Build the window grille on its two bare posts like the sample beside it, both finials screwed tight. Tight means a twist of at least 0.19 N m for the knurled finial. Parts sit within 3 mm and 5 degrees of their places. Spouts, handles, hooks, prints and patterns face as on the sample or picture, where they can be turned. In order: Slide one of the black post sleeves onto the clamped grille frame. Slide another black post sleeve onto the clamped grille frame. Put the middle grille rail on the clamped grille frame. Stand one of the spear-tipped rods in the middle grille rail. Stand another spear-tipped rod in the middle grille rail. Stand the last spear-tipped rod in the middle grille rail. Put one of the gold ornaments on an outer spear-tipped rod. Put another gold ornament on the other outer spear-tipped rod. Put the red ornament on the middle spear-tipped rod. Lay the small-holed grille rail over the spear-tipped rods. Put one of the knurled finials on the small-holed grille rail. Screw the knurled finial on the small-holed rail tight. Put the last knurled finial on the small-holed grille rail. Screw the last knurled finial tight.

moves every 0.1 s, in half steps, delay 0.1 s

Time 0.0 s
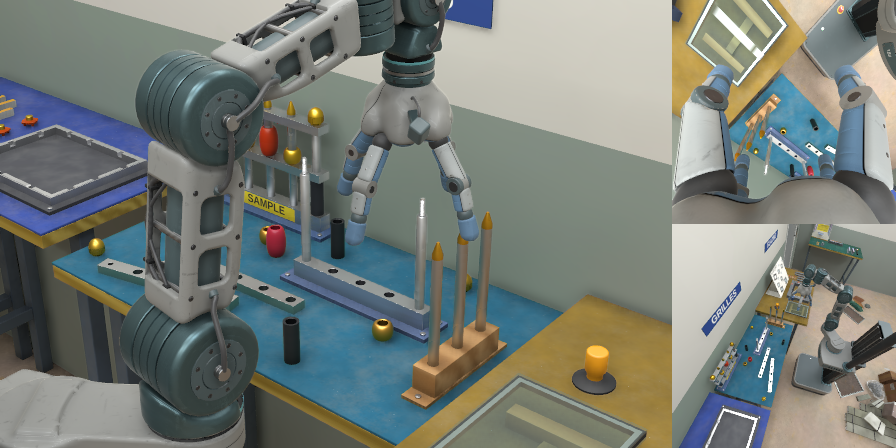C526 R519633537500600500424500565160t500407658i593500658m500593658r407500658e466584492

hold
R500496500
R500490500e500490500
R500488500e500486500
R500492500e500490500
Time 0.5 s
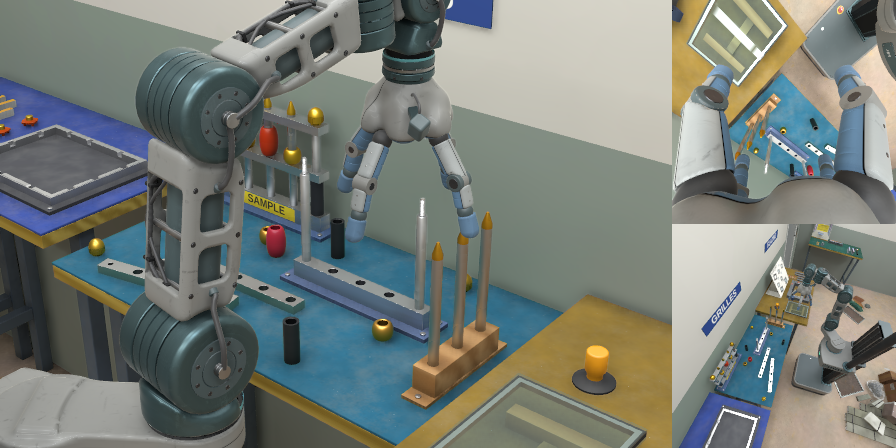C526 R519631538500600500424500565160t500407658i593500658m500593658r407500658e466583492

hold
hold
R486506499500510500500t500506500i494500500m500494500r506500500
R470512497500522500500t500512500i488500500m500488500r512500500
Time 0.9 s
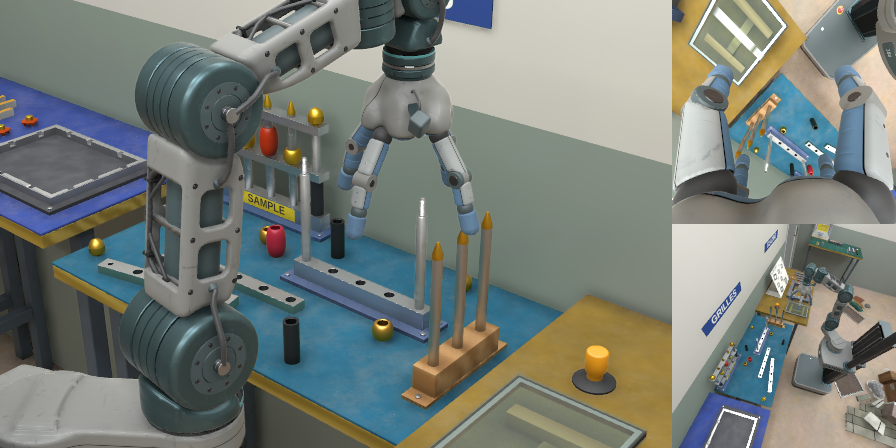C526 R519631537500600500425500566160t500407658i593500658m500593658r407500658e466582492

R458514494500532500500t500511500i489500500m500489500r511500500
R452516494500536500500t500511499i489500499m500489499r511500499
R449518494500538500500t500511500i490500500m500490500r511500500
R449520494500538500500t500511500i489500500m500489500r511500500
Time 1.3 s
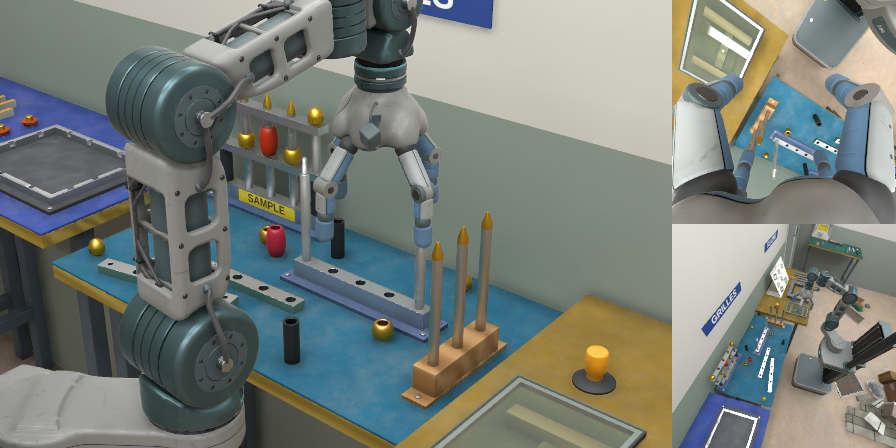C526 R510634536500600500443500582137t500422657i579500658m500579658r421500658e460582487

R449520494500538500500t500512500i489500500m500489500r511500500
R449518494498538501500t500511500i489500500m500489500r511500500
R449518494498540501500t500512500i489500500m500489500r511500500
R449518494498540501500t500512500i489500500m500489500r511500500e482506468
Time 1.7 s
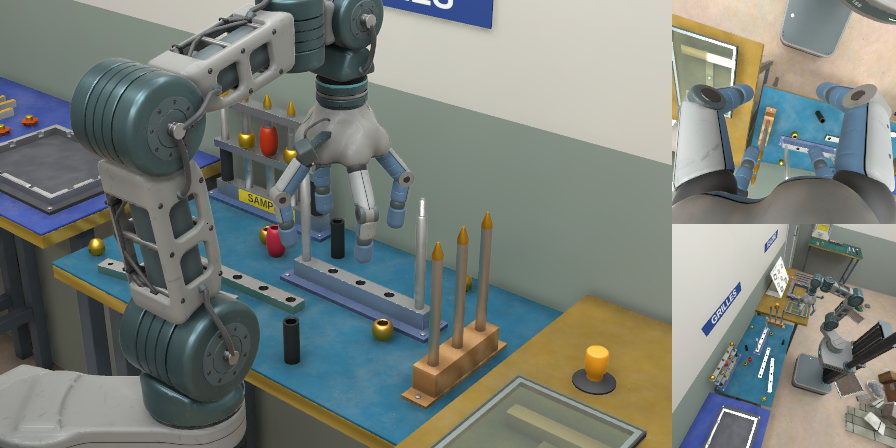C526 R499639535500600500469500595110t500437658i566500658m500566658r435500658e453582481

R448516492500538500500t500512500i489500500m500489500r511500500
R450516491500538500500t500512500i488500500m500488500r512500500
R449516494498536501500t500512500i488500500m500488500r512500500
R451516495498536501500t500512500i488500500m500488500r512500500
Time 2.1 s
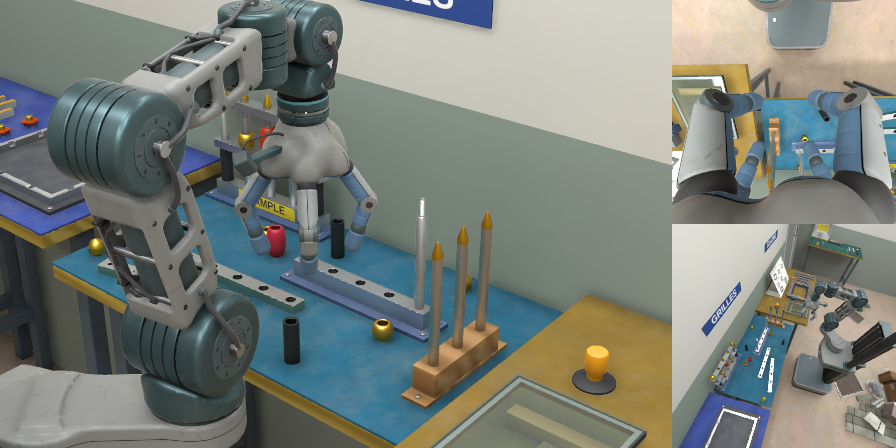C526 R488643534501600500497500600081t500453658i552500658m500552658r448500658e450584474

R458512494501532502500t500513500i487500500m500487500r513500500
R469508495501524502500t500511500i487500500m500487500r513500500e482512486
R482504497498512501500t500506500i487500500m500487500r512500500
R495500497498504501500t500503500i494500500m500494500r506500500
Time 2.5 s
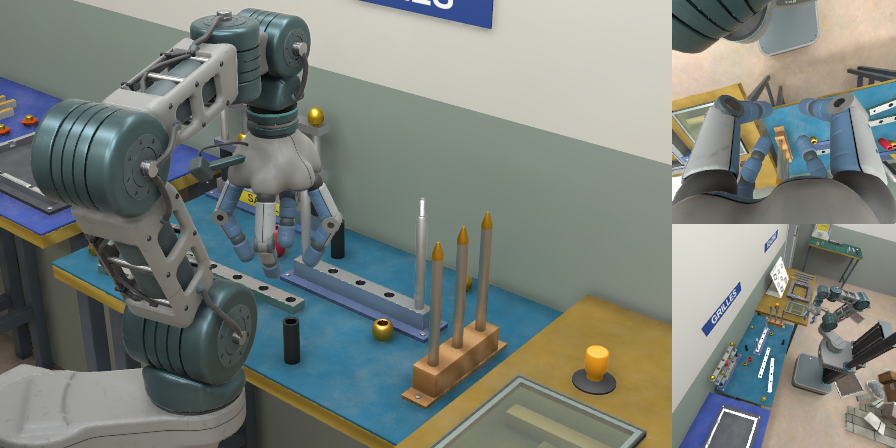C526 R480646533501600500518500598051t500468658i537500658m500537658r463500658e447588470

Rt500502499i498500499m500498499r502500499
Rt500501500i498500500m500498500r502500500
Ri498500500m500498500r502500500
Ri498500500m500498500
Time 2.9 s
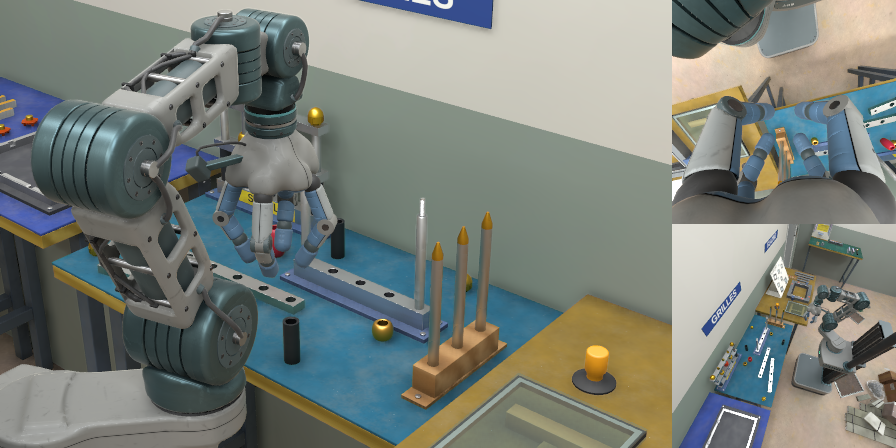C526 R480646533500600500519500598043t500470657i532500658m500532658r468500658e447588469

B501500505
B506500519
B511500538
R501502504 B515501552
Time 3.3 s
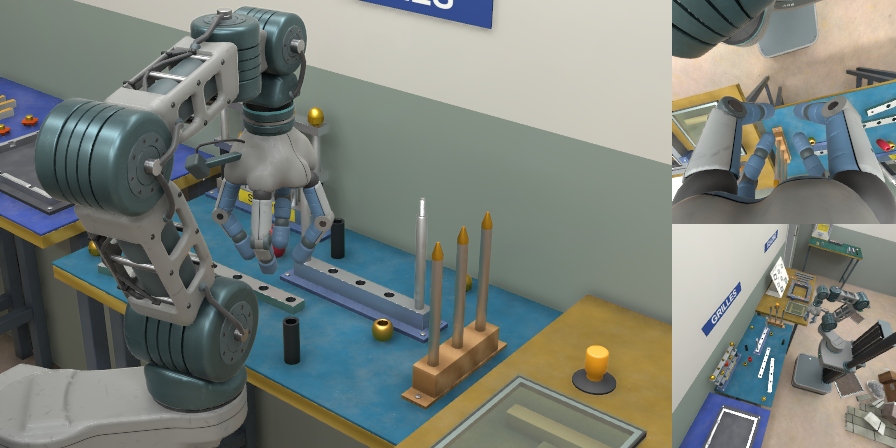C526 R479646536500600500515500599042t500470658i531500658m500531658r469500658e447588471

B516501557
R498500501 B514501551
B510500536
B506500517
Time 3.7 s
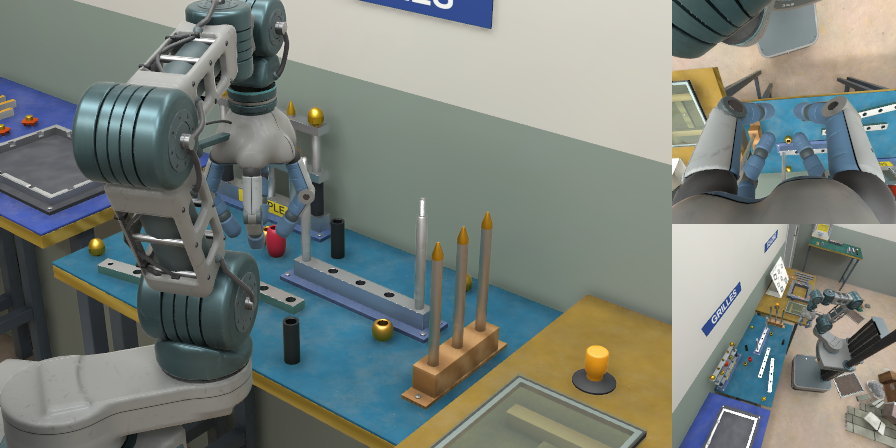C526 R473646553500600500499500600042t500470658i531500658m500531658r469500658e452588483

R501498497 B508500504
B519500501
B534500505
B547500509
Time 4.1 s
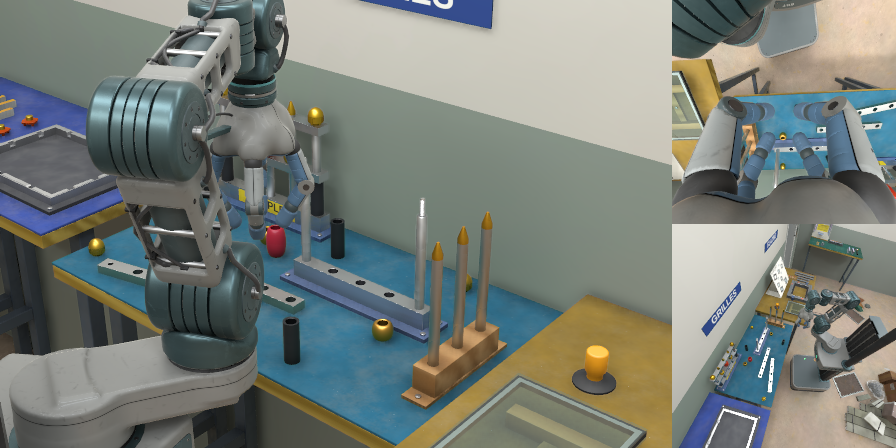C526 R474645558500600500497500600042t500470658i531500658m500531658r469500658e455588488

R502502504 B554501511
B554501511
B549501509
B539500506
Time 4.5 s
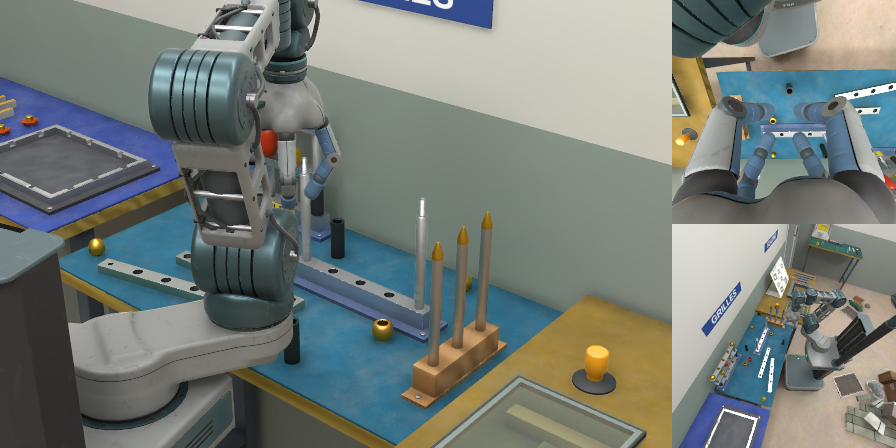C526 R483646581500600500494500600042t500470658i531500658m500531658r469500658e465588509

B525500503
B510500501
R497498495
hold
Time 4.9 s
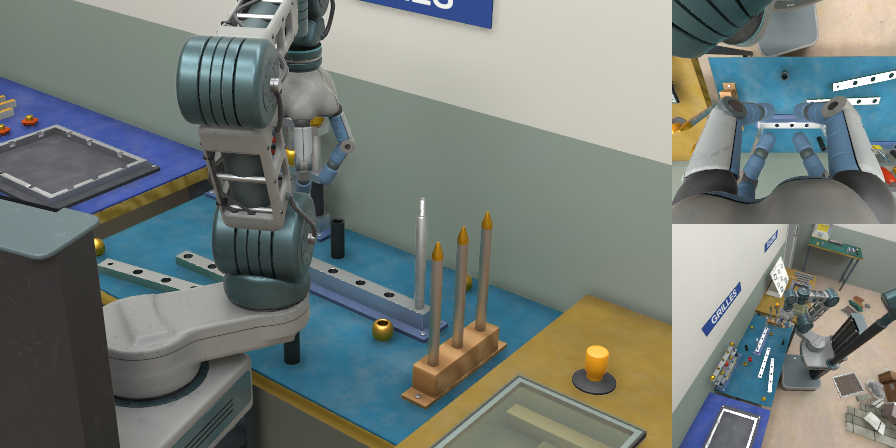C526 R486646590500600500493500600042t500470658i531500658m500531658r469500658e470588520

hold
hold
R496500497
R494512492
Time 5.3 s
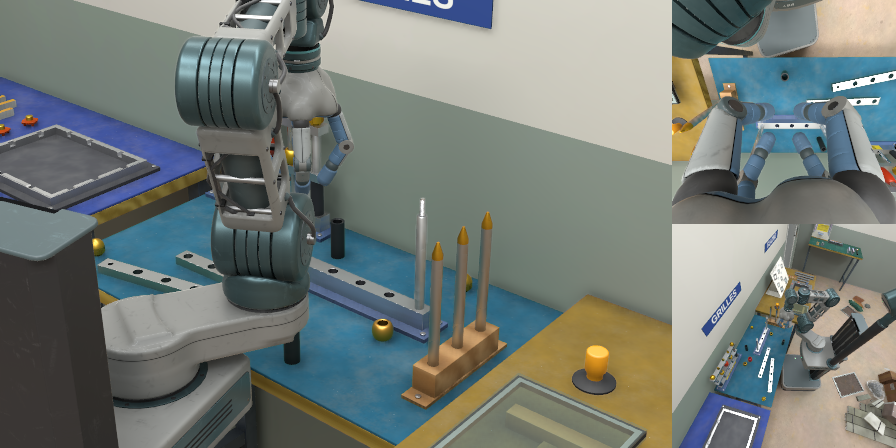C526 R486646589500600500493500600042t500470658i531500658m500531658r469500658e470588520

R491572491e504502485
R490632489e508498489
R489642487e518490500
R487622488e526482512
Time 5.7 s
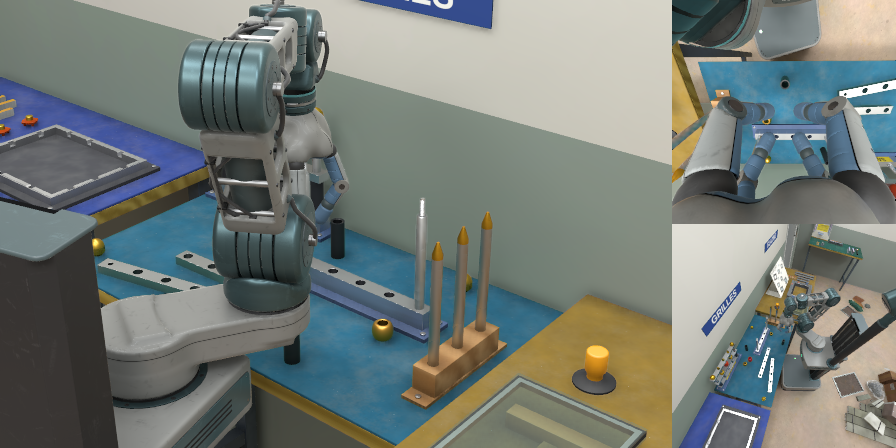C526 R484664587500600499493501600042t500470658i531500658m500531658r469500658e471588518

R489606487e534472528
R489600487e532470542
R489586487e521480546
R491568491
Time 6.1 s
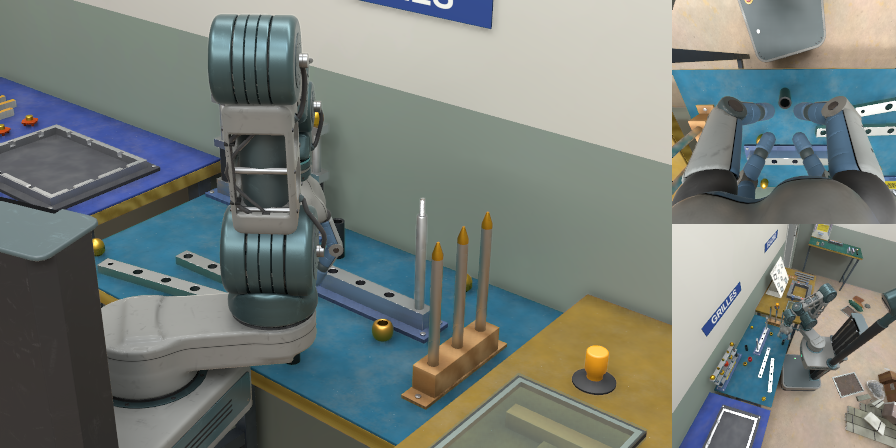C526 R482687585501600499493501600042t500470658i531500658m500531658r469500658e477583524

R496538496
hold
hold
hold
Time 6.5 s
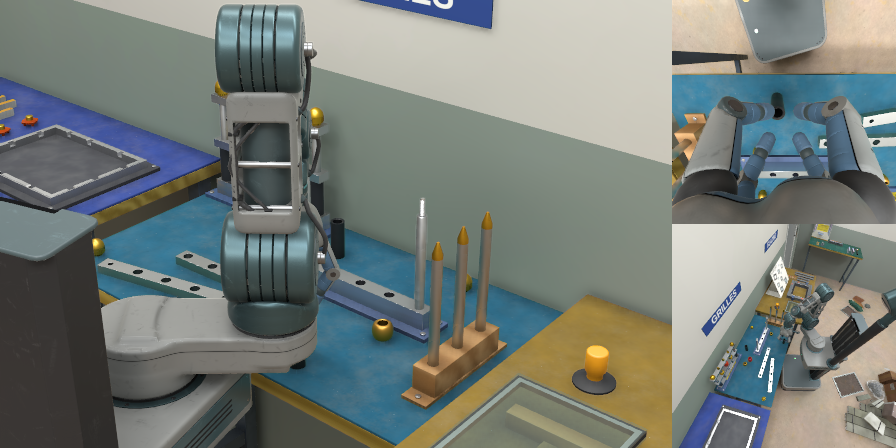C526 R481693584500600500493500600042t500470658i531500658m500531658r469500658e478581530

hold
hold
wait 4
R509496487501506502500t500493500i506500500m500506500r494500500
R517490471504514503500t500491500i508500500m500508500r492500500
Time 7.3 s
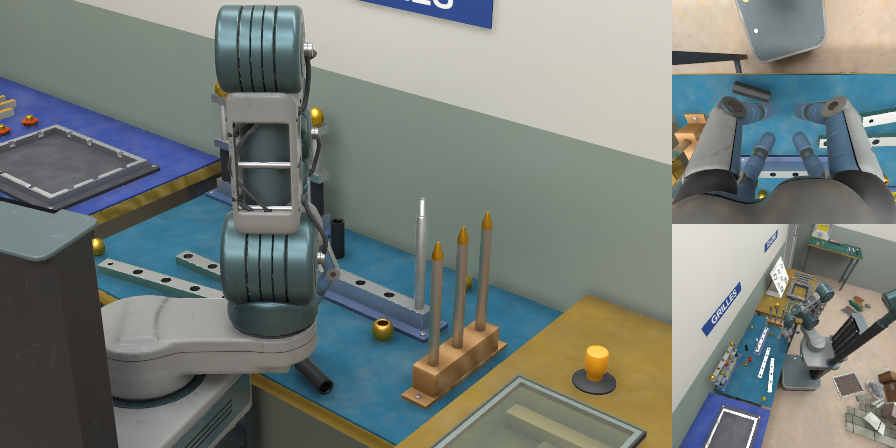C526 R481693584500600500493500600043t500469658i531500658m500531658r469500658e478581530

R523484457506520504500
R526482454506524504500
R528482453504526504500
R529482454504526504500
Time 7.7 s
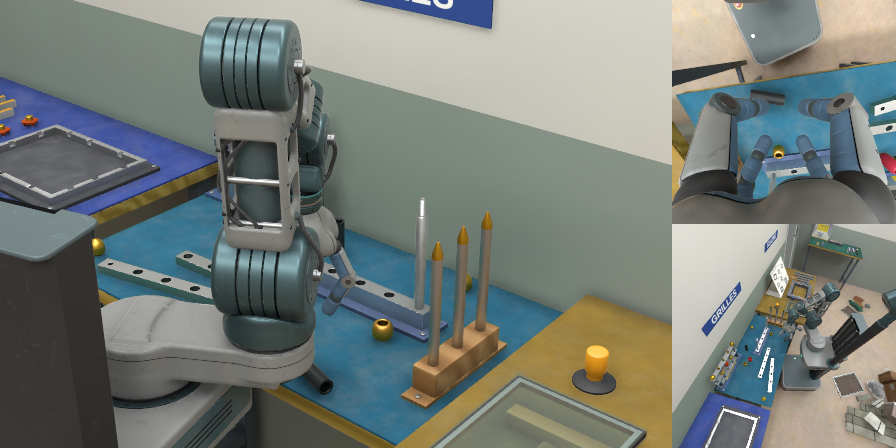C526 R486690575498600504509496600059t500461658i539500658m500539658r461500658e477582518

R523486462503522505500
R518488469503516505500
R510494484
R504498494500502500500
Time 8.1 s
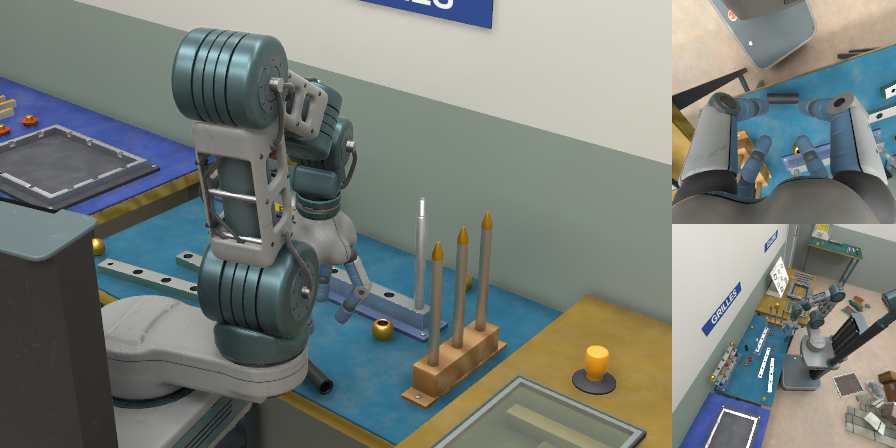C526 R491687568495600508523494597059t500461658i539500658m500539658r461500658e472582508

hold
hold
hold
R500530500
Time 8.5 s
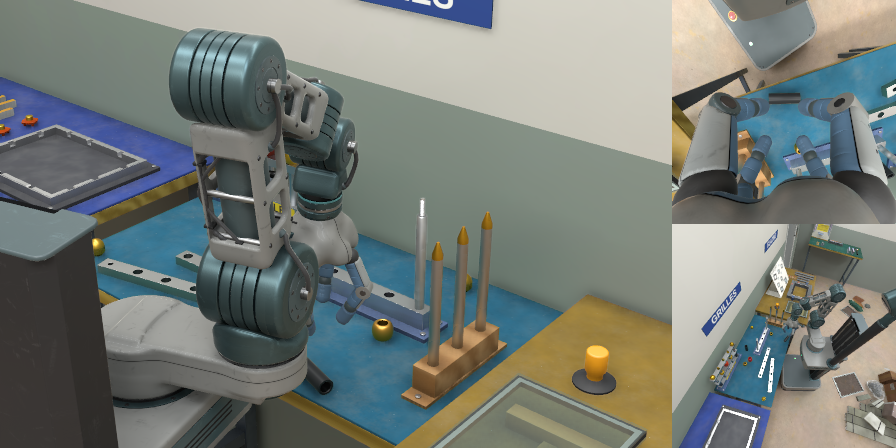C526 R491687567495600507523494597059t500461658i539500658m500539658r461500658e472582507

R501562502
R500582500
R500588500
R499584498e523524569
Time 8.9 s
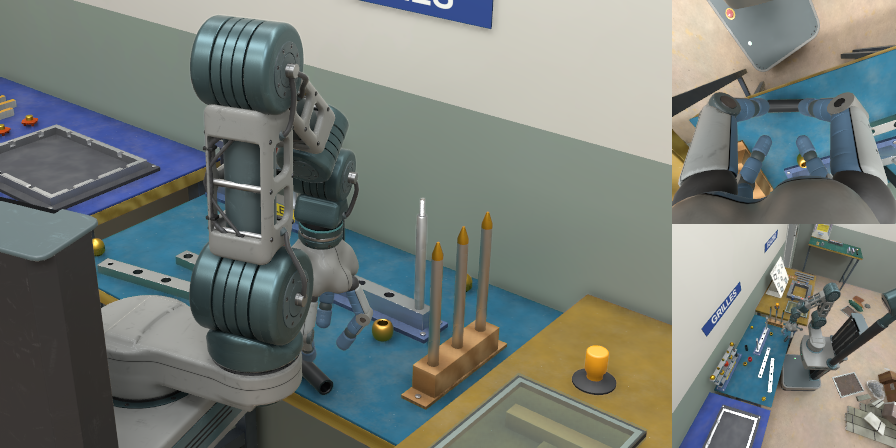C526 R491700568495600507523495597059t500461658i539500658m500539658r461500658e476581516

R500574500t500506500i494500500m500494500r506500500e516530555
R499552498
R500534500t500506500i494500500r506500500
R501516502t500506500i494500500m500494500r506500500
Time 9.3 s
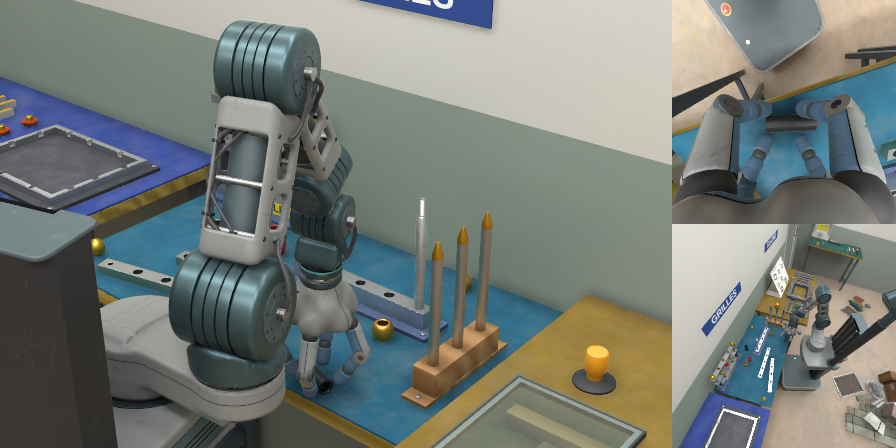C526 R491714568495600507523494597049t500466658i534500658m500534658r466500658e480587529

R500504500t500506500i494500500m500494500r506500500e496506496
Rt500506500i494500500m500494500r506500500e494504492
Rt500501500i494500500m500494500r506500500
Rt500504498i495500498m500494498r506500498
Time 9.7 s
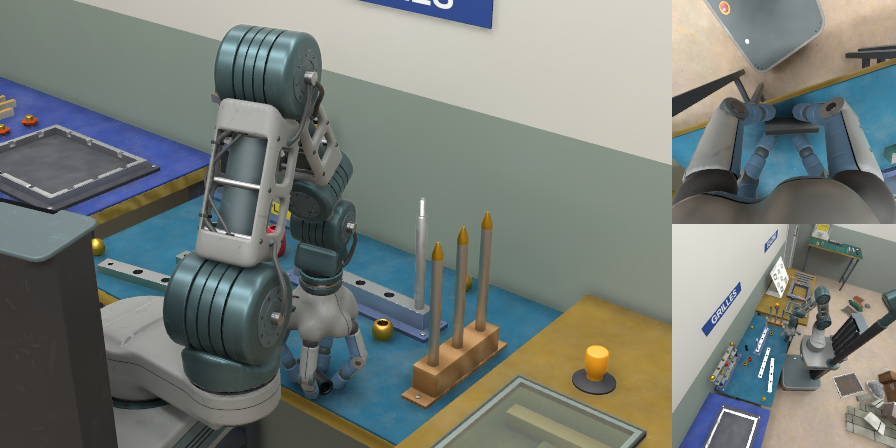C526 R491716567495600507523494597039t500471658i529500658m500529658r471500658e480588530

Rt500509496i487500494m500487494r514500494
Rt500514494i480500490m500480490r521500490
R500500500t500514494i479500490m500479490r521500490
R500498500r521500490
R500488500e490498485
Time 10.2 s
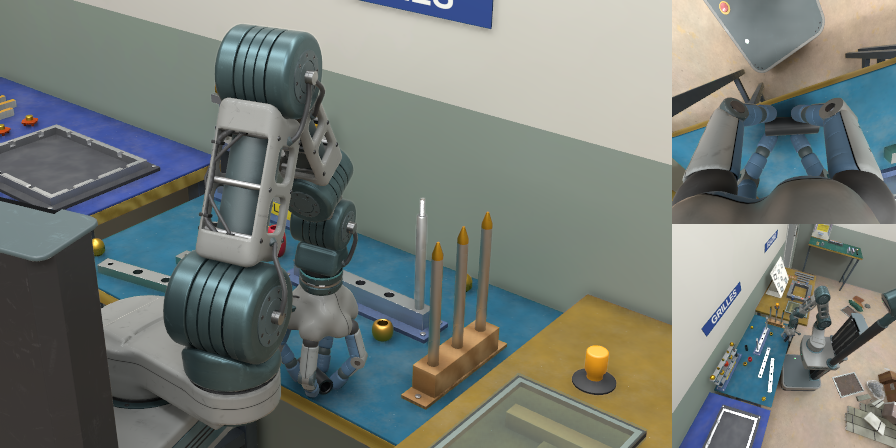C526 R491716568495600507523494597035t500473657i527500657m500527657r473500657e480588530

R501478502498500496500e480498479
R504474504494496487500
R507476510489490479500
R512482519480484465500
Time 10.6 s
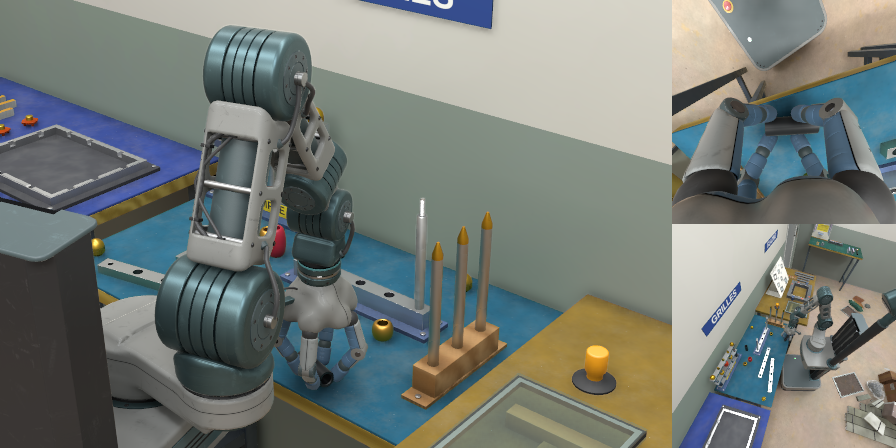C526 R491712568499600505522495597034t500473657i527500657m500527657r473500657e477587527

R515486521473480455500
R518490527468476449500
R520492526465476448500
R520492526462478447500
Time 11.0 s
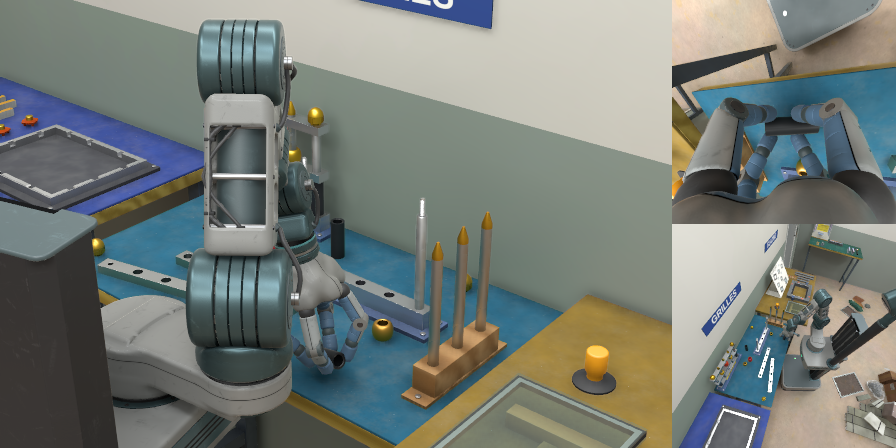C526 R495708572528595490508508599034t500473657i527500657m500527657r473500657e472588538

R521494528461478448500e444544638
R521496528457480450500e433554652
R521496530455482451500
R521498525455484451500
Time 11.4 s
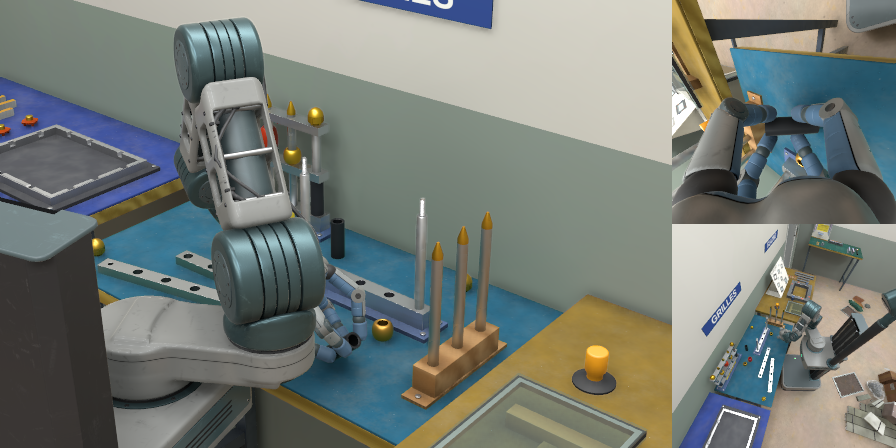C526 R500707577562573473501535594034t500473657i527500657m500527657r473500657e461596565

R521500521454486453500
R519502520460490460500
R515506517467494470500
R511512508479496481500
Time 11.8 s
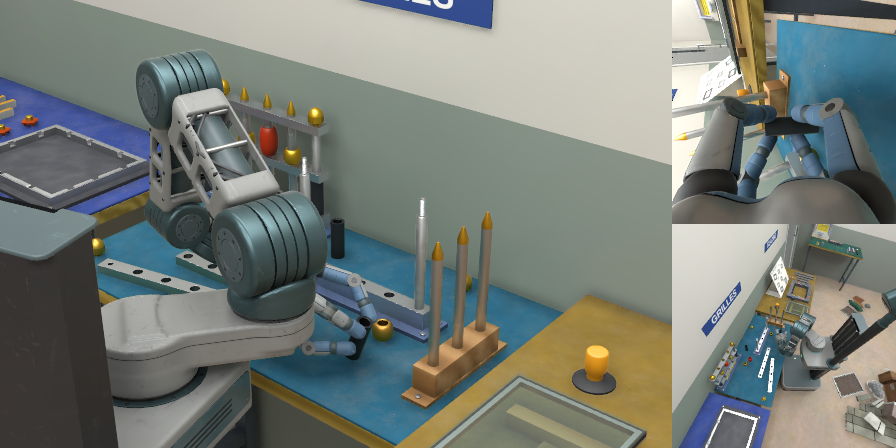C526 R505705581584538461508562578034t500473657i527500657m500527657r473500657e444616590

R506516504490498489500
R503516501
R500514500
hold
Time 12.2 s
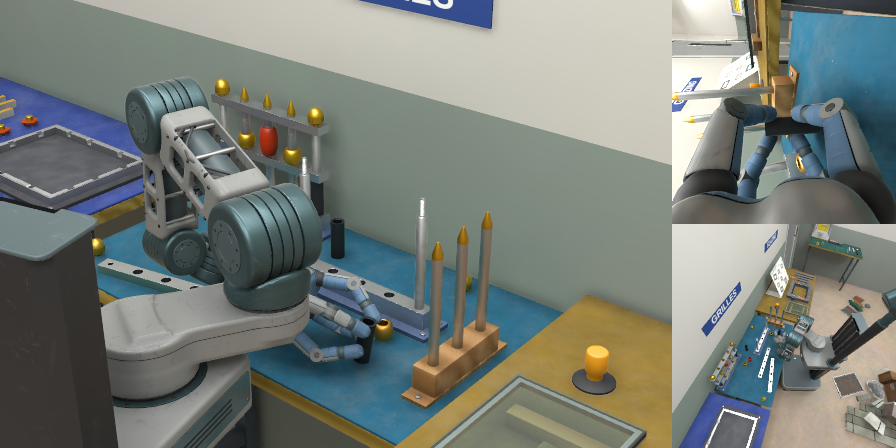C526 R507708583588525459513568572034t500473657i527500657m500527657r473500657e439627598

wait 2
Rt500506498i490500496m500490496r511500496
R500498500t500499500i499500500m500501500r501500500
Rt500498500i502500500m500502500r498500500
R498496501t500496500i504500500m500504500r496500500
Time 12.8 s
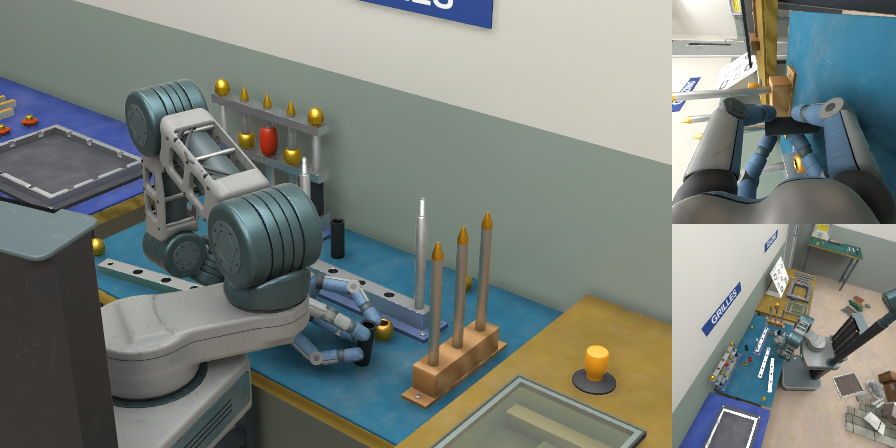C526 R507709583588526460513568572037t500472657i527500657m500528657r472500658e439628598

R489496505t500490500i510500500m500510500r489500499
R479494511t500486500i514500500m500514500r485500499
R470492515501500502500t500490500i510500500m500510500r490500500
R465490515502500504500t500497500i505500500m500504500r496500500
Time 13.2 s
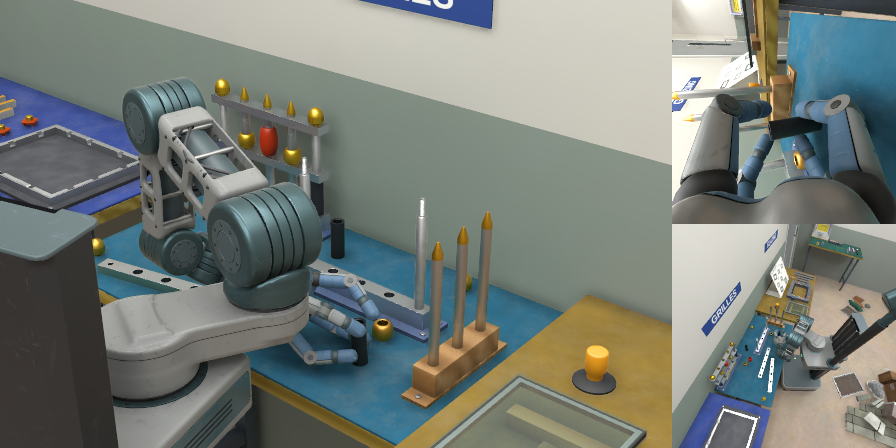C526 R505708584588526460513568572056t500462657i537500658m500537658r463500657e438627597

R470488513507502510500i501500500
R480484510514502520500
R496478502522504531500e564412435
R511476495529504539500t500505500i494500500m500494500r506500500e588394412
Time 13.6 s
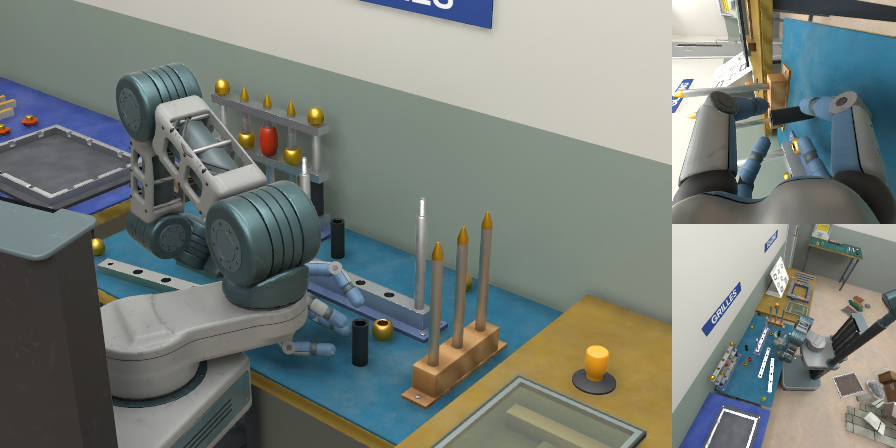C526 R498705587585535461508565576063t500459657i541500658m500541658r458500657e438619594

R518474491532506547500t500501500i498500499m500497499r502500499e605392396
R518476491533508548500t500505499i490500498m500490498r509500498
R520476490534510550500t500504500i495500500m500495500r505500500
R521476489532510551500r503500501
